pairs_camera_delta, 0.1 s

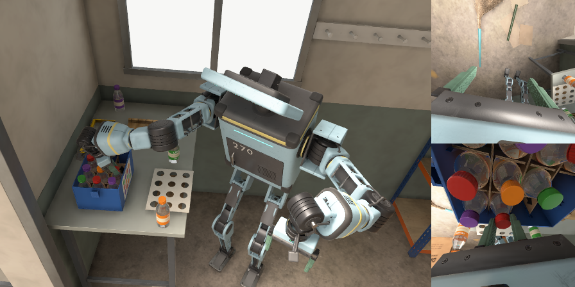R -428 110 1476, 28 62 73, -37 -63 68, 30. L 205 321 985, -7 74 66, -85 -39 35, 110. Base. Camera 1255, 7 -75 -66

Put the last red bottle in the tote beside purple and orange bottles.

R: position x=+0 y=+0 z=+0 rotation rx=+0.2 ry=+0.5 rz=-0.5 grip=+14 | L: position x=+0 y=+0 z=+0 | base forward=+0 left=+0 turn_left=+0.0
